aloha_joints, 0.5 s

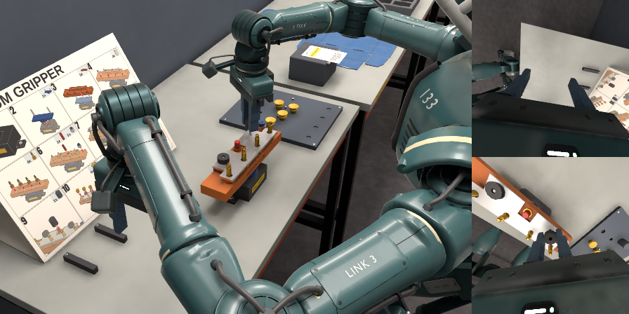R joints 90 22 -82 91 -90 98 -163, 468 -58 117, 0 0 -100, 79 -62 0, 23. L joints 89 67 -71 102 92 -108 -56, 435 362 171, 1 1 -100, 100 -2 1, 76. Torso joints 256. Base. Camera 76 758 699, 37 -71 -60, -89 -46 0
[1.556, 1.168, -1.231, 1.776, 1.613, -1.890, -0.981, 0.69, 1.568, 0.388, -1.425, 1.594, -1.566, 1.715, -2.842, 0.21, 0.256, 0.000, 0.000, 0.000]

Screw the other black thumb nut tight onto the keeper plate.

[1.555, 1.169, -1.231, 1.776, 1.613, -1.890, -0.981, 0.69, 1.555, 0.391, -1.433, 1.601, -1.578, 1.703, -2.839, 0.00, 0.256, 0.000, 0.000, 0.000]
